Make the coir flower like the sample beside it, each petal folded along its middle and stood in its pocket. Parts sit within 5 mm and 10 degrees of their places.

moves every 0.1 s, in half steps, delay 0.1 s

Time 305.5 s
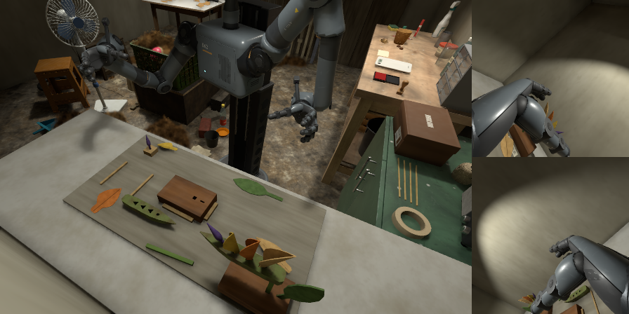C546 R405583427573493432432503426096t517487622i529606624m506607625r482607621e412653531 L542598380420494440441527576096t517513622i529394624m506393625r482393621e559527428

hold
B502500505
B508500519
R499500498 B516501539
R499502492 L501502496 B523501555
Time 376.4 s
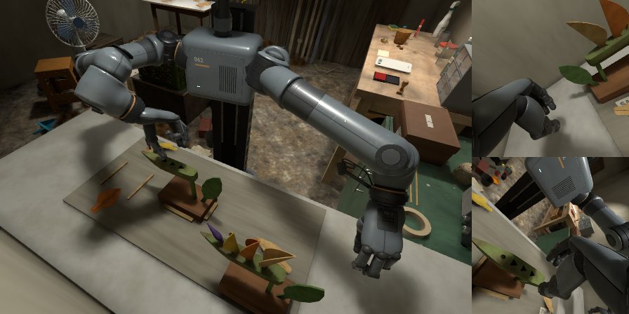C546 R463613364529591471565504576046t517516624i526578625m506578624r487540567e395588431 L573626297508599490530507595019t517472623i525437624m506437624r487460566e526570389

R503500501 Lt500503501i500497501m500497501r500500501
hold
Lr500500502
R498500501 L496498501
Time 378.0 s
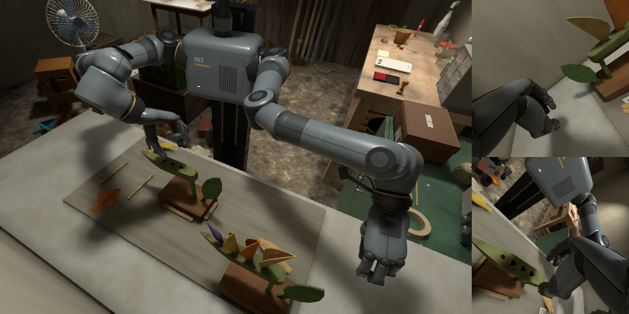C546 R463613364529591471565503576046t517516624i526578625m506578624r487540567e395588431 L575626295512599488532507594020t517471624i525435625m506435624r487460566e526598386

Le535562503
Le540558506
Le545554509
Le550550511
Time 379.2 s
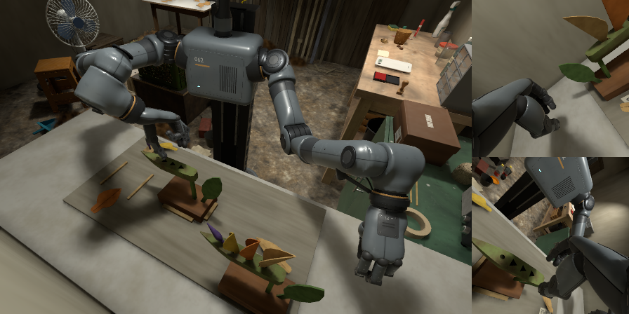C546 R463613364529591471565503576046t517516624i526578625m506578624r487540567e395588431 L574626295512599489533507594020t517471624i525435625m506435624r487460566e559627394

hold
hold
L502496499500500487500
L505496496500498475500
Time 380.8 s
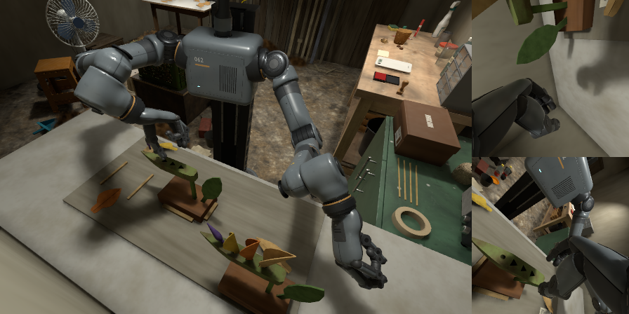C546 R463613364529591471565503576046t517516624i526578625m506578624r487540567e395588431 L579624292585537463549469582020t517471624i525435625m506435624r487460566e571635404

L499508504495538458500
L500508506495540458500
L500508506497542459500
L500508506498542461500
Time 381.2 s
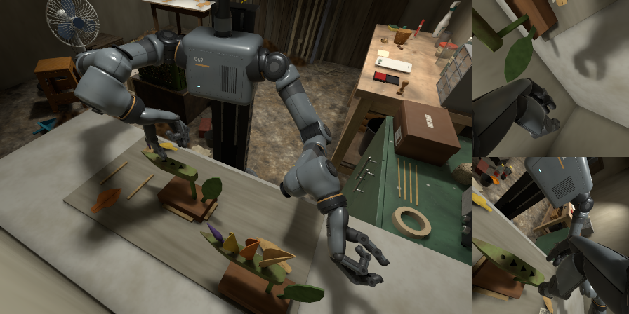C546 R463613364529591471565503576046t517516624i526578625m506578624r487540567e395588431 L579624292578507438557453567020t517471624i525435625m506435624r487460566e583638414

L498510507496542461500
L498510507496544461500
L498510507496544461500
L496510508496542461500
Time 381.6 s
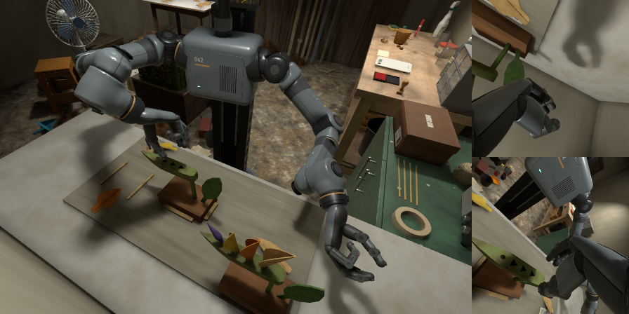C546 R463613364529591471565503576046t517516624i526578625m506578624r487540567e395588431 L578626293553485417560437550020t517471624i525435625m506435624r487460566e596634424

L496510506496542461500
L494510506498544461500
L494510506498544461500
L494510506498544461500
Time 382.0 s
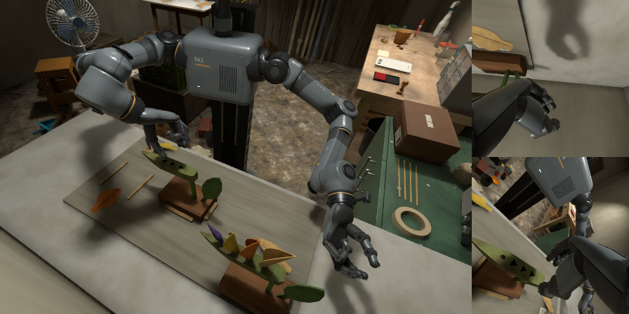C546 R463613364529591471565503576046t517516624i526578625m506578624r487540567e395588431 L575627294517471406552421533020t517471624i525435625m506435624r487460566e607622430

L489510506498542461500
L487510506500542460500
L485510507499542458500
L487508506499540458500
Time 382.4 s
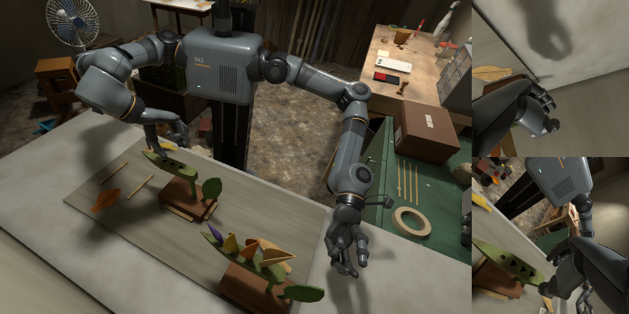C546 R463613364529591471565503576046t517516624i526578625m506578624r487540567e395588431 L571630295478471407534408521020t517471624i525435625m506435624r487460566e611605430

L485510507501540458500
L484508509500540456500
L480512511502538455500
L478514509502536455500
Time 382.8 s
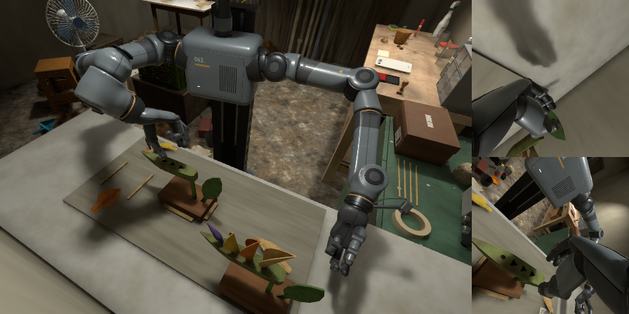C546 R463613364529591471565503576046t517516624i526578625m506578624r487540567e395588431 L566632297443483420508402515020t517471624i525435625m506435624r487460566e609592425

L476512510502536455500
L470514512504536455500
L466514513504534453500
L464514512505534450500
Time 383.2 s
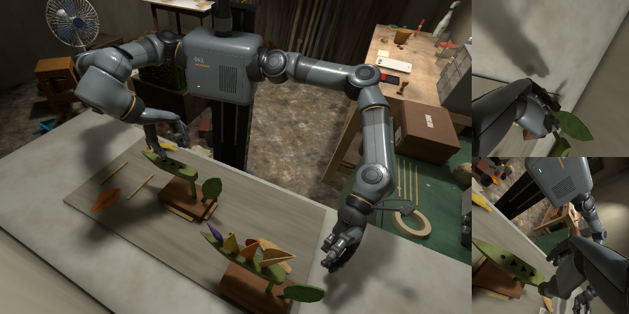C546 R463613364529591471565503576046t517516624i526578625m506578624r487540567e395588431 L560636300422508438478404516020t517471624i525435625m506435624r487460566e606588420

L460514513505532450500
L459514515505530450500
L454516519507530449500
L448518521507528449500
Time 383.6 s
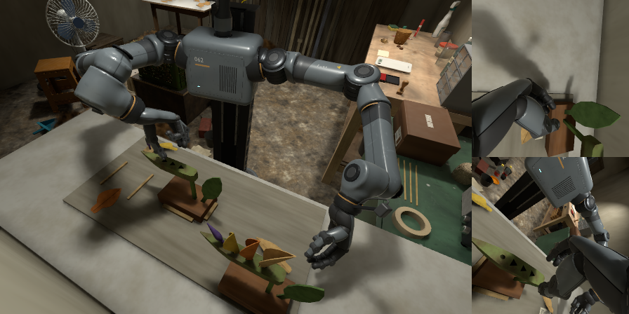C546 R463613364529591471565503576046t517516624i526578625m506578624r487540567e395588431 L551641304418540459449417522020t517471624i525435625m506435624r487460566e602585414

L442520523506526448500
L440522523508524447500
L437524527509522449500
L437524527507518451500e448486456
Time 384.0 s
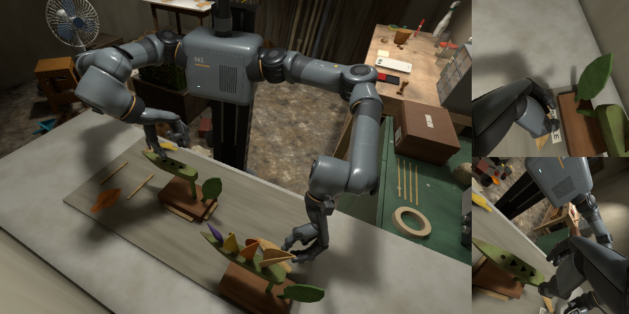C546 R463613364529591471565503576046t517516624i526578625m506578624r487540567e395588431 L540646310433571477426441531020t517471624i525435625m506435624r487460566e595583407

L443522525507514456500
L452520522505510465500
L469526514503504478500
L485528507503502489500
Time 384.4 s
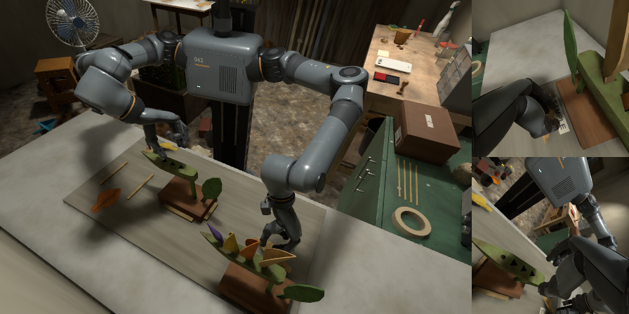C546 R463613364529591471565503576046t517516624i526578625m506578624r487540567e395588431 L529652315458590487414465538020t517471624i525435625m506435624r487460566e584581398

L497520503
L501508502
hold
L498498501
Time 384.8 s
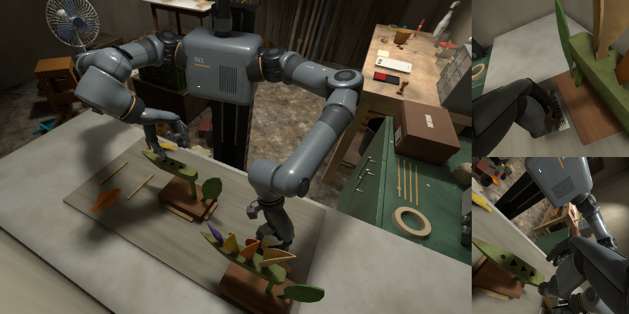C546 R463613364529591471565503576046t517516624i526578625m506578624r487540567e395588431 L527656316463592488413469538020t517471624i525435625m506435624r487460566e581582396

hold
hold
L498516501
L496530499
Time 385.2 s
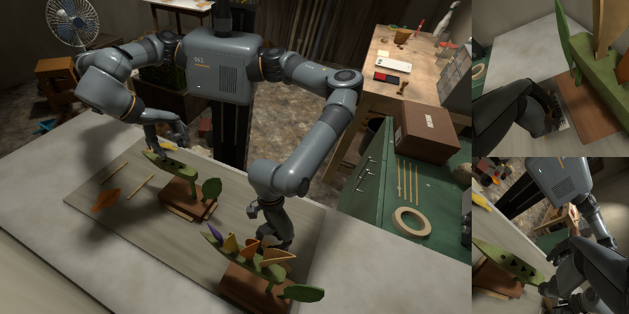C546 R463613364529591471565503576046t517516624i526578625m506578624r487540567e395588431 L527656316462592488413469538020t517471624i525435625m506435624r487460566e581582396

L496536499
L498534501
L501530502
L501520502
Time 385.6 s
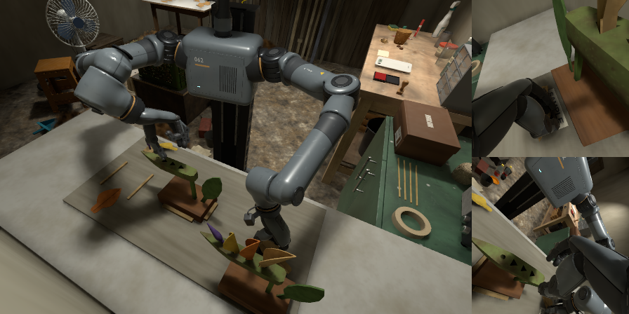C546 R463613364529591471565503576046t517516624i526578625m506578624r487540567e395588431 L526664316462592488413469538020t517471624i525435625m506435624r487460566e580585395

L500510500
L500502500
L500494500
L500488500
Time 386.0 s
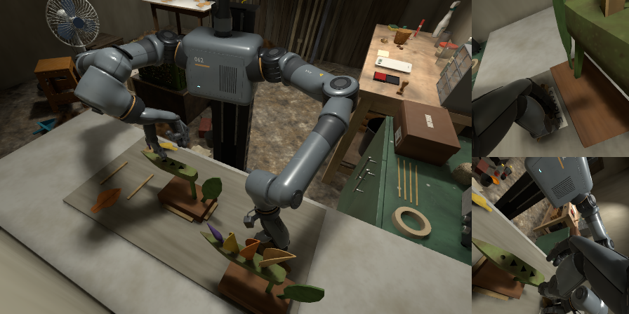C546 R463613364529591471565503576046t517516624i526578625m506578624r487540567e395588431 L526666316462592488413469538020t517471624i525435625m506435624r487460566e579586394

L500480500
L501474502
L500476500
L498480501
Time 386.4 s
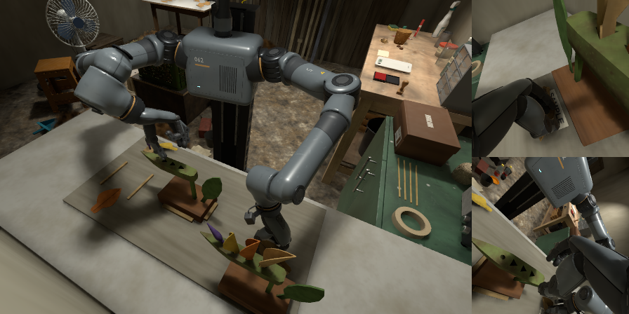C546 R463613364529591471565503576046t517516624i526578625m506578624r487540567e395588431 L526661316462592488413469538020t517471624i525435625m506435624r487460566e580585395

hold
L500496500
hold
hold
L505500503500488500500
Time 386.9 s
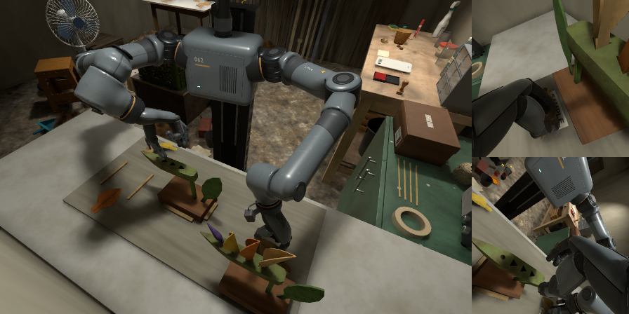C546 R463613364529591471565503576046t517516624i526578625m506578624r487540567e395588431 L526659316462592488413469538020t517471624i525435625m506435624r487460566e580584395

L508500506499476498500
L513500508501466496500
L516500510502458493500
L518500511501450491500
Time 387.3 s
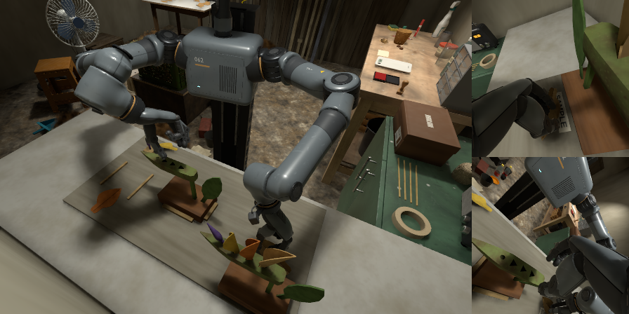C546 R463613364529591471565503576046t517516624i526578625m506578624r487540567e395588431 L529659317467593481406471520020t517471624i525435625m506435624r487460566e579584394

L521500512501446491500
L519500513502446493500
L518500511502448493500
L520500510502452493500
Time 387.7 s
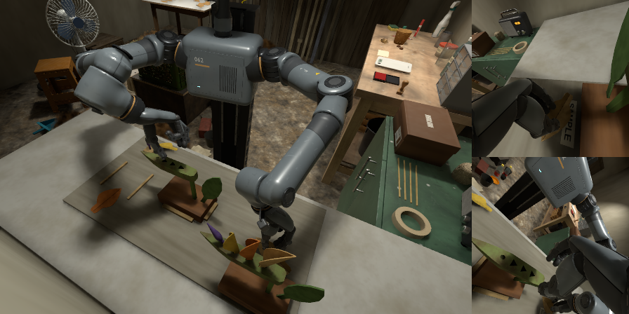C546 R463613364529591471565503576046t517516624i526578625m506578624r487540567e395588431 L533659319482594472405476481020t517471624i525435625m506435624r487460566e574584392

L518502509502454493500
L515502508502460493500
L511500507501468496500
L508500506501476496500
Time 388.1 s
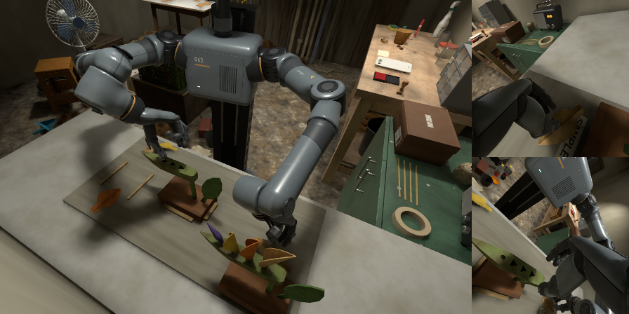C546 R463613364529591471565503576046t517516624i526578625m506578624r487540567e395588431 L538660321496595470415481451020t517471624i525435625m506435624r487460566e570587389

L508500504501480497500
hold
hold
L500498500499500498500
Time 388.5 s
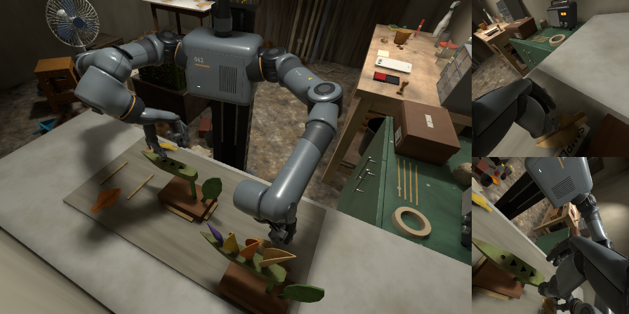C546 R463613364529591471565503576046t517516624i526578625m506578624r487540567e395588431 L539660322501595470421482441020t517471624i525435625m506435624r487460566e568588389

hold
hold
L499516496
L498532494501502502500
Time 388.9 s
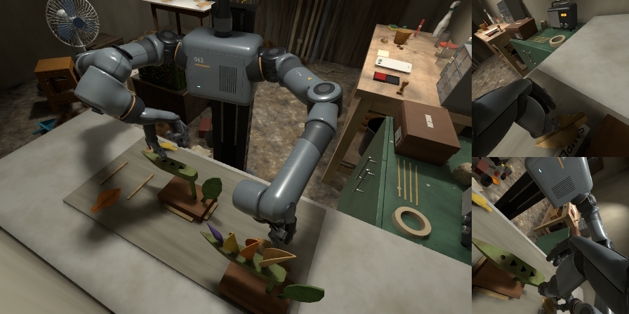C546 R463613364529591471565503576046t517516624i526578625m506578624r487540567e395588431 L539660322502595470421483441020t517471624i525435625m506435624r487460566e567588388

L498536494
L496526495
L494512496
L492504496
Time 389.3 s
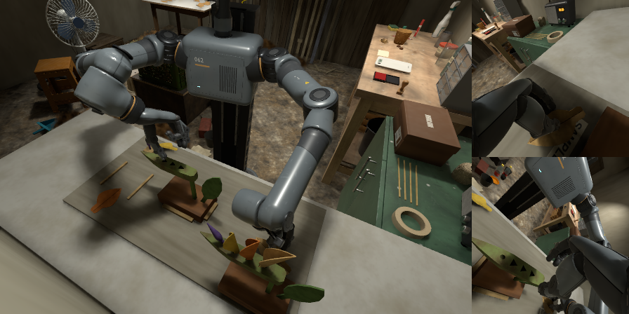C546 R463613364529591471565503576046t517516624i526578625m506578624r487540567e395588431 L538667320501595470421482441020t517471624i525435625m506435624r487460566e565591388

hold
L497500499
hold
hold
Lt500497500i500503500m500502500
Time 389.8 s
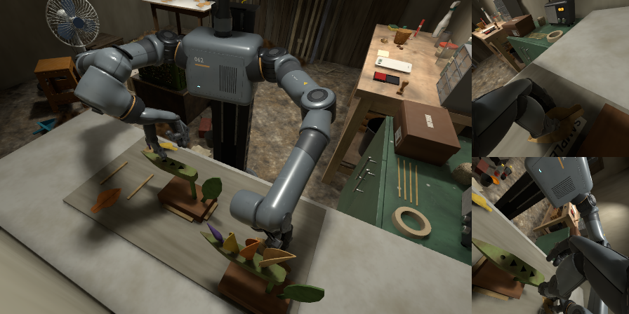C546 R463613364529591471565503576046t517516624i526578625m506578624r487540567e395588431 L537667320501595470421482442020t517471624i525435625m506435624r487460566e564592387

Lt500495500i500505500m500505500
Lt500495500i499505500
Lt500495500i499506500m500505500
L500500500t500496500i499506500m500505500
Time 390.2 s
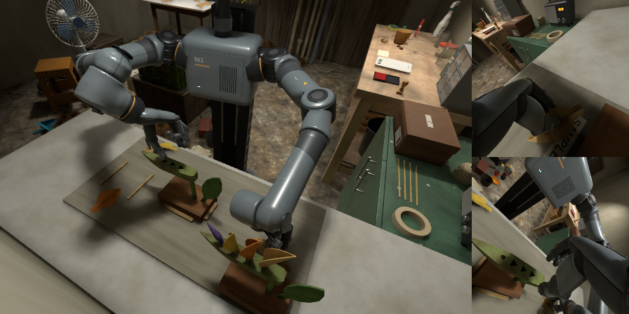C546 R463613364529591471565503576046t517516624i526578625m506578624r487540567e395588431 L537667320501595470421482442010t517467624i525440625m506440624r487460566e564592387

Lt500496500i499506500m500505500
Lt500495500i499506500m500505500
Lt499500500i500501499m500505500
Lt500495498i500505498m500501499
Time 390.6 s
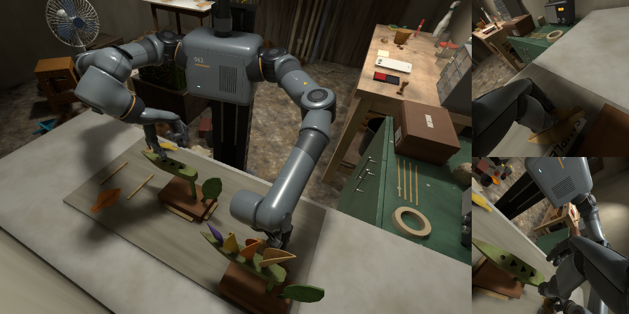C546 R463613364529591471565503576046t517516624i526578625m506578624r487540567e395588431 L537667320501595470421482442002t517464624i524445626m506446625r487460566e564592387

Lt501486495i499508496m500503497r500500498
Lt502479492i499511496m500506496r500500497
Lt503479491i499512495m500507496r500500497
Lt503480492m500508496r500500497
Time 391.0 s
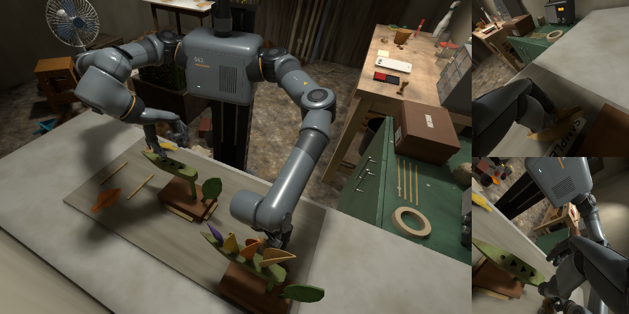C546 R463613364529591471565503576046t517516624i526578625m506578624r487540567e395588431 L537667320501595470421482442000t517461623i524447625m506447623r487460564e564592387

L500498500r500500497
L500492500r500500497
L500484500r500500497
L500476500
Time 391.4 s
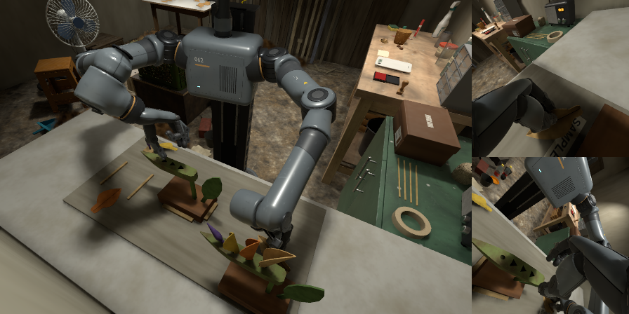C546 R463613364529591471565503576046t517516624i526578625m506578624r487540567e395588431 L537666320501595470421482442000t517460623i524448624m506448623r487460560e564591387

L500476500r500499498e503482503
L500484500
L500492500
Lr500499498
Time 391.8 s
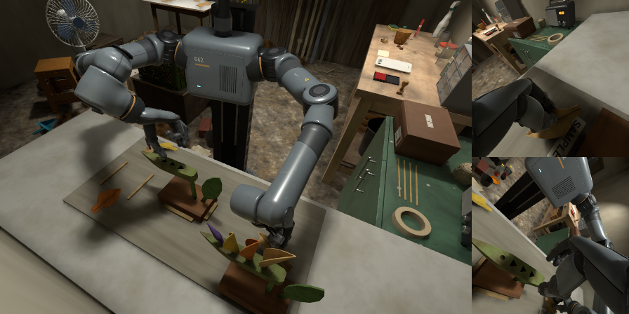C546 R463613364529591471565503576046t517516624i526578625m506578624r487540567e395588431 L537662320501595470421482442000t517460623i524448624m506448623r487459558e564589387

hold
hold
R502502499494506508500t500506500i499494500m500495500 L501478504501506502500
R506506498487512519500t500512500i499488500m500489500 L502454508504514507500
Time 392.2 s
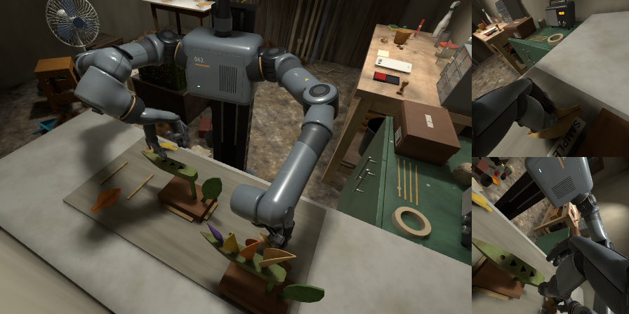C546 R463613364528591471565504576045t517516624i526578625m506578624r487540567e395588431 L537661320501595470420482442000t517460623i524448624m506448623r486458556e564588387

R510506499481520527500t500513500i499487500m500488500 L502430512506522513500
R512506498475524533500t500505499i500497499m500495500 L504414518509530514500
R514508498467528536500t501505498i500497499m500498499r500500499 L502400520509538514500
R515508500464528537500t500502500i500497500m500498500r500499500e495460512 L499398521511544513500
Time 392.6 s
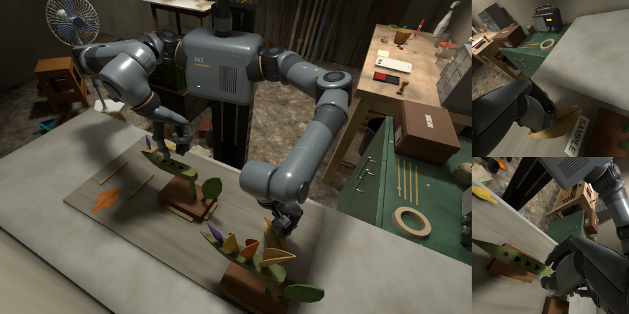C546 R464615362502589454572530562022t517528624i525567624m506567625r487540567e393584432 L537645323487596476412478457000t517460623i524448624m506448623r486458556e572581391

R516504503461526536500t500502500m500496500r500499500 L492404521510550511500
R518502505459526534500t500502500i500497500m500496500r500500501 L486410521509556510500
R519500507457526531500t500504499i500498499m500498499r500501500 L481422519508558506500
R520498508456524527500t500501500i500499500m500499500 L475432514507558502500
